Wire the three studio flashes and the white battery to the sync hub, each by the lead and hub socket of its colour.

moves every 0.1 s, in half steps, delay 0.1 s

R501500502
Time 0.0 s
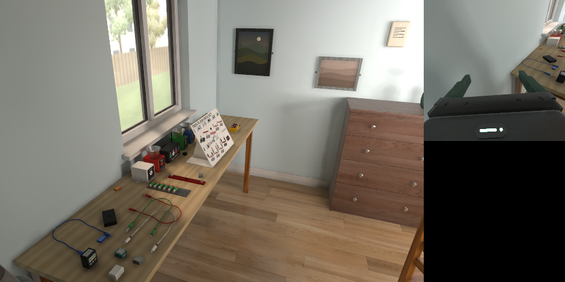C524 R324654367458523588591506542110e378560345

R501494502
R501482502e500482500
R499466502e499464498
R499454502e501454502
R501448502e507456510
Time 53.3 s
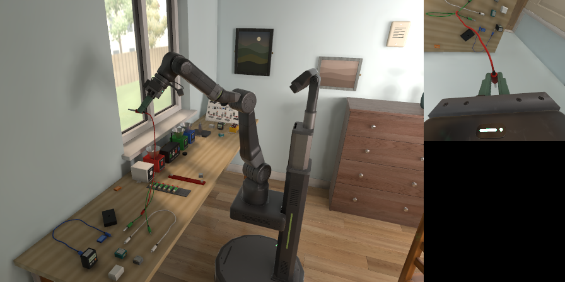C524 R434585511442574466511466407014e539589567

R545446479487498509500
R545452479488496505500
R545454479488496505500
R547458480488496505500
R550462478486496504500
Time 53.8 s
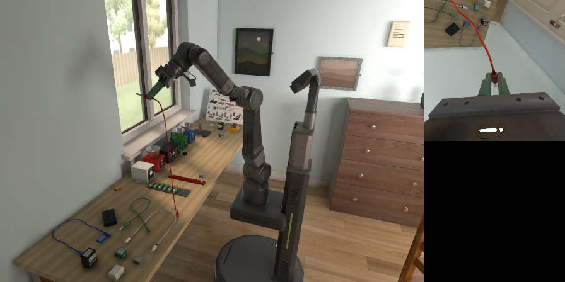C524 R446570505437564456516456412014e547586570

R550462478486496504500
R550464477487496503500
R561472475490494497500
R566484473494494492500
R552492479496496491500
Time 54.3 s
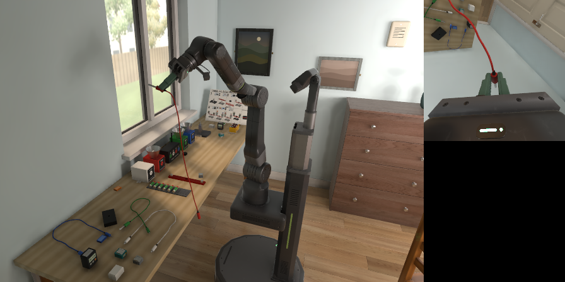C524 R460561499437557447520447418014e553585574

R530496490497496495500
R516500496497498497500
R513500499
R511500499499498498500
R510498501
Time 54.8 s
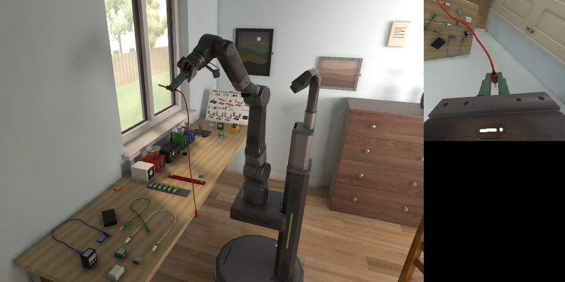C524 R468560495441559444520444420014e556585575

R508498502501500498500
R508500502501500496500
hold
hold
hold
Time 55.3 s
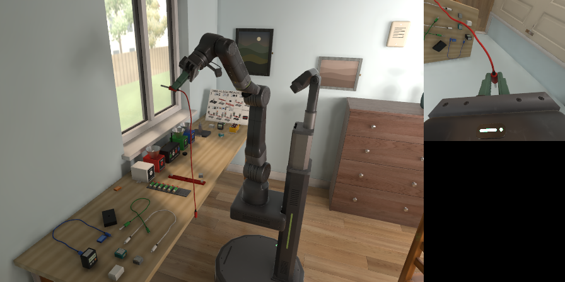C524 R470560495443560444519444420014e556585575

hold
hold
R499498504
hold
R499500504
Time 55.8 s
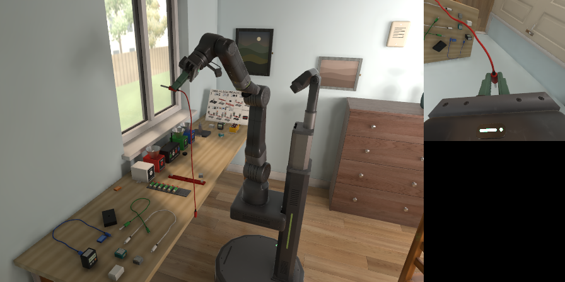C524 R470560495443560444519444420014e556585574

hold
hold
hold
hold
R501498513502502501500
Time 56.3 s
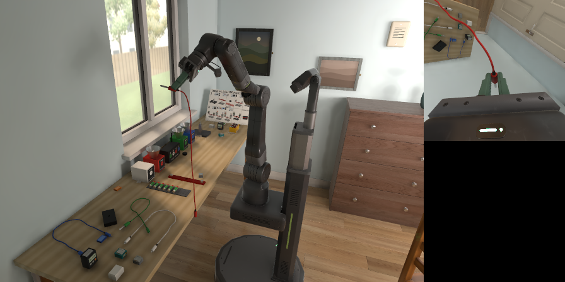C524 R470561495443560444519444420014e556585574

R500498523504502501500
R499498535506504502500
R498500545506504502500
R497500557508506502500
R497500570510508501500
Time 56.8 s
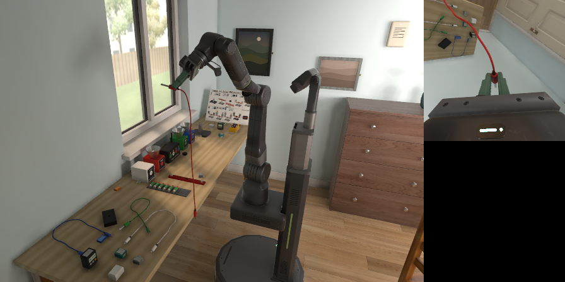C524 R469561501441562448518447417014e557584577

R496500582512510501500
R495500592514510502500
R494500602516512502500
R492500612518512503500
R492500625520514503500
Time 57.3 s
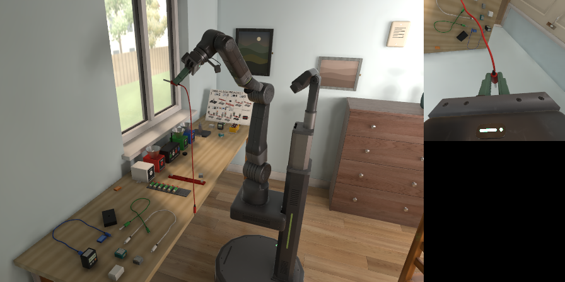C524 R467561523436566460511457410014e562584585

R492500635522516504500
R492500639522516504500
R492500639520516502500
R492500639520516502500
R491500637522516502500
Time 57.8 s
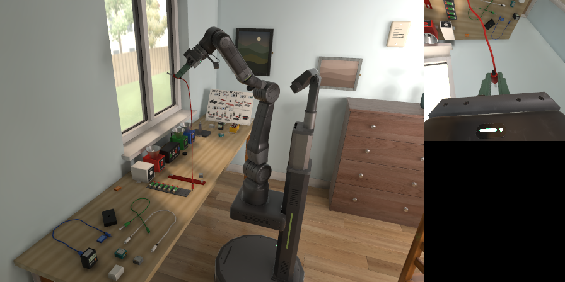C524 R465561558430569481500474403014e569584590

R492500639522516502500
R492498639522516502500
R491498639524516505500
R491498637523518506500
R491498639523518506500
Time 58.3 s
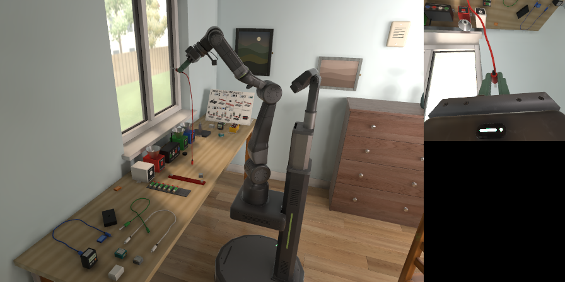C524 R462561595427568505488493401014e572584589

R492498639524516505500
R491498639522516504500
R491496639522516504500
R491496639522516504500
R492498639524516505500
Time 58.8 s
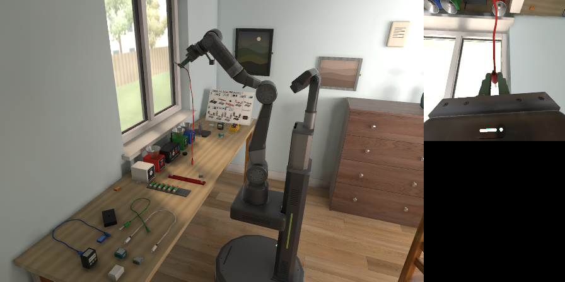C524 R460560632427562528473512404014e567584587

R493496637524518505500
R494496635522516504500
R493496631522516504500
R494496625519514505500
R494496610517514505500
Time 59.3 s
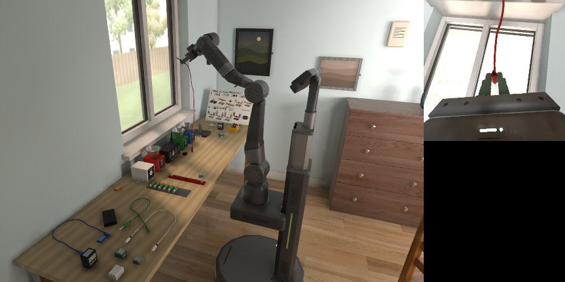C524 R458560668430552550460529413014e557584592

R494496598516512502500
R496498582514510502500
R497506572510508501500
R500518560505508497500
R499532549498506491500
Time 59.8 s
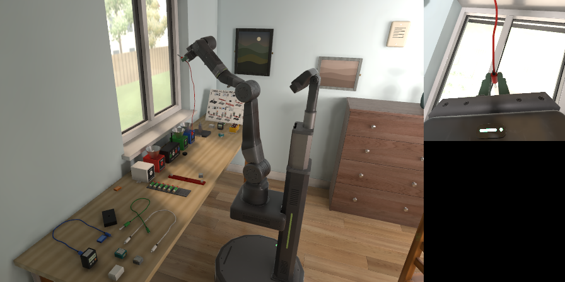C524 R457560694435543562451539422014e547586600

R501548535491504487500
R504564522486504484500
R511578505479502478500
R521588491474500474500
R540600476473500472500
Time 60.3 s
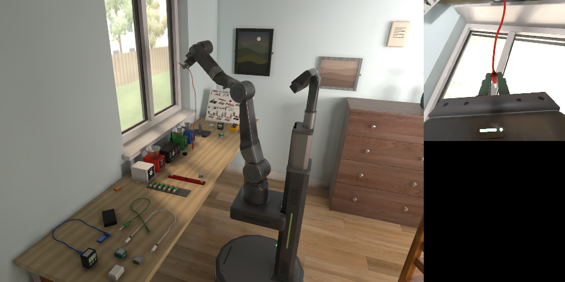C524 R457575702444557560453538420014e541588606

R560608463471502471500
R572612451469502471500
R573616448471500471500
R566616442474500474500
R558612435477500479500
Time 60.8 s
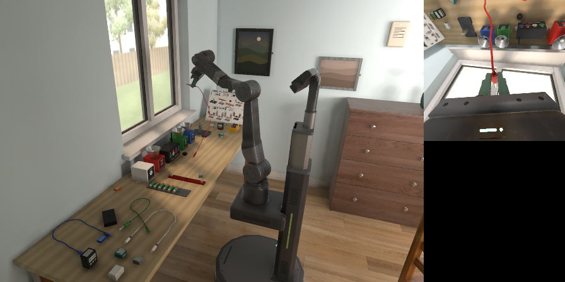C524 R472604693463583541461527412014e549585601

R548608426483500487500
R539606420488500492500
R532604415491500495500
R526604414492498498500
R522604413494498500500
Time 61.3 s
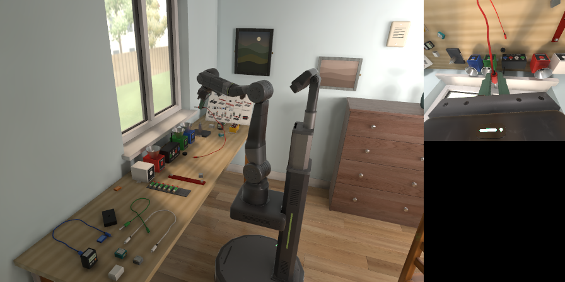C524 R484634674473592529464518409014e563584589

R518604414494498500500
R505604414493498502500
R491602419493500502500
R477594425493500504500
R464586434495498505500
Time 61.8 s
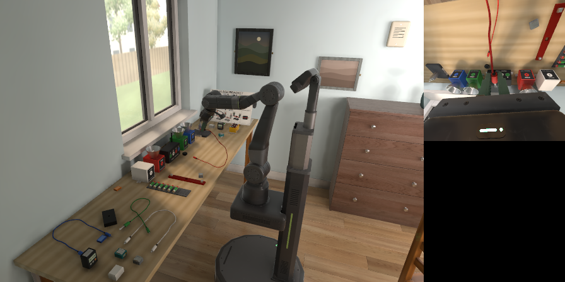C524 R487662651472593524465513407014e574584583

R450580442495498505500
R438574447494498507500
R429570451494498507500
R425566456493498509500
R422564460493498509500
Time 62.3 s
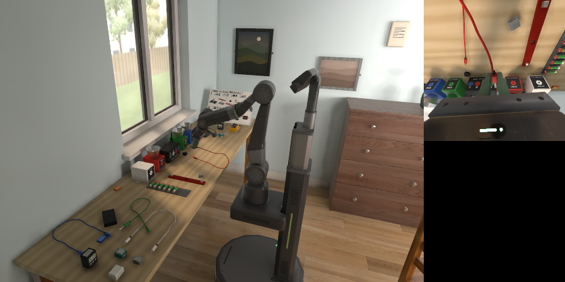C524 R474684635467592519465507406014e564584588

R421560462496498507500
R426554469496498507500
R432548477
R440542492499500504500
R446536501499500504500
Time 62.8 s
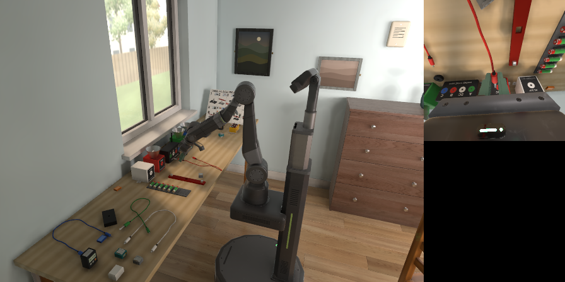C524 R454700626462591515466501406014e541586591

R451530511
R456526515
R465520513
R475514510
R488506505
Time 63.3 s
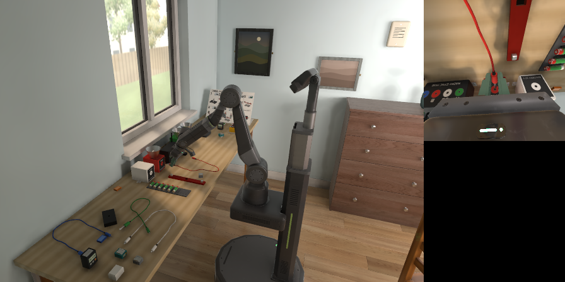C524 R441708628461591514466500406014e526591594

R496500501
hold
hold
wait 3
R504498499
hold
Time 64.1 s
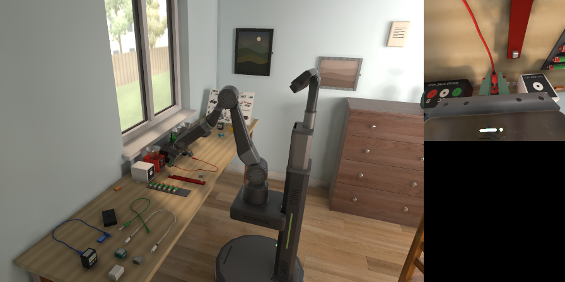C524 R439709628460591514466500406014e524592594

R502498499
hold
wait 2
R498500501
R494502507
R493502509
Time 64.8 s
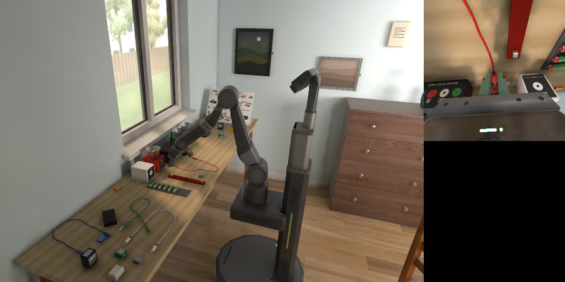C524 R439709628460591514466500406014e524592594

R494500507
R492500506
R490500506
R491498504
R493498504
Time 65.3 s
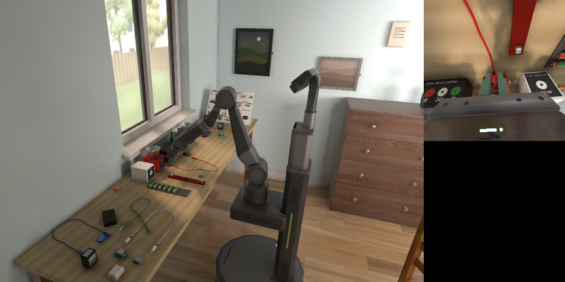C524 R436710630461591514466500406014e521593595

R493498504
R491498504
R489500503
R489500503
R491500504
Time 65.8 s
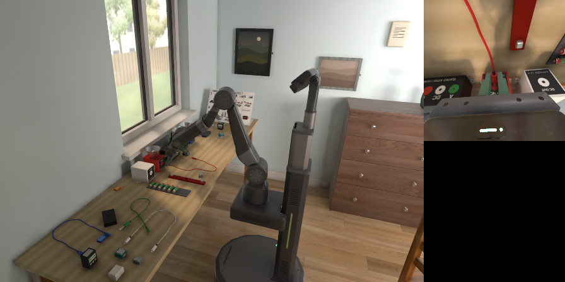C524 R434710631460591514466500406014e519594596

R489498503
R486498504
R486500504
R486500504
R484500506
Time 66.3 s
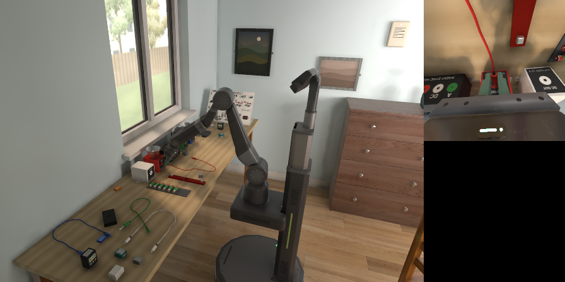C524 R432710632461591514466500406014e518595596

R481500507
R479500507
R479500507
R478500506
hold
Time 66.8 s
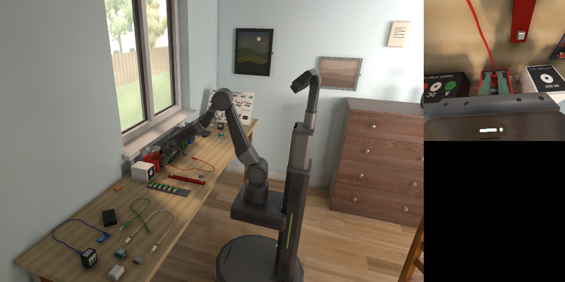C524 R430710633462591514466500406014e516596597

R484500504
R486500504
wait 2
R493500502
R500500500501500504511
R501500498
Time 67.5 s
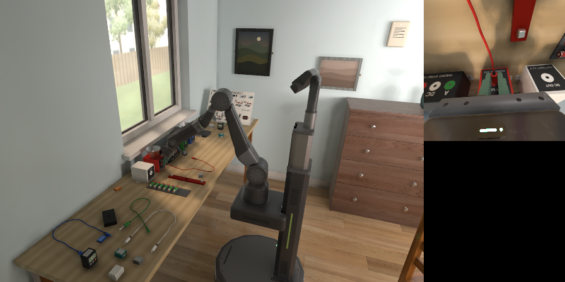C524 R429710633462591514466500406014e515596597

hold
hold
R502496501
R507486498
R513476497
